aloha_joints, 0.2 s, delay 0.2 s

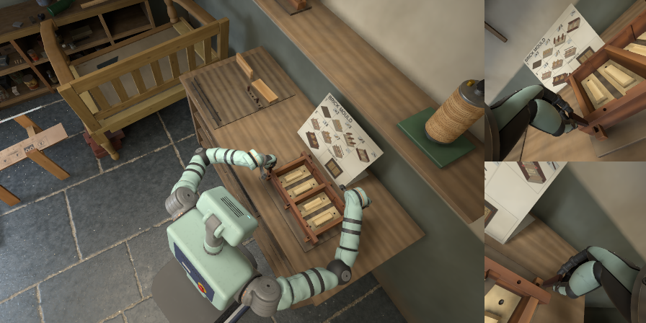R joints 75 44 -33 75 77 -117 94, 673 -263 164, -7 2 -100, 89 -46 -7, 8, tips 12 25 105, 18 48 105, 3 44 104. L joints 61 47 -30 120 83 -122 98, 533 152 164, 7 -2 -100, -100 6 -7, 8, tips 13 -27 105, 18 -50 106, 3 -44 104. Torso joints 193. Base. Camera -24 -244 1388, 34 36 -87, 73 -68 0
[1.057, 0.825, -0.527, 2.098, 1.454, -2.136, 1.706, 0.09, 0.013, -0.027, 0.105, 0.018, -0.050, 0.106, 0.003, -0.044, 0.104, 1.304, 0.766, -0.578, 1.303, 1.336, -2.048, 1.645, 0.10, 0.012, 0.025, 0.105, 0.018, 0.048, 0.105, 0.003, 0.044, 0.104, 0.193, 0.000, 0.000, 0.000]

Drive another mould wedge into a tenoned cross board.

[1.024, 0.823, -0.526, 2.108, 1.414, -2.111, 1.698, 0.00, 0.015, -0.033, 0.103, 0.018, -0.043, 0.104, 0.003, -0.044, 0.105, 1.309, 0.747, -0.588, 1.259, 1.319, -2.036, 1.649, 0.00, 0.014, 0.032, 0.103, 0.017, 0.041, 0.103, 0.003, 0.044, 0.104, 0.193, 0.000, 0.000, 0.000]
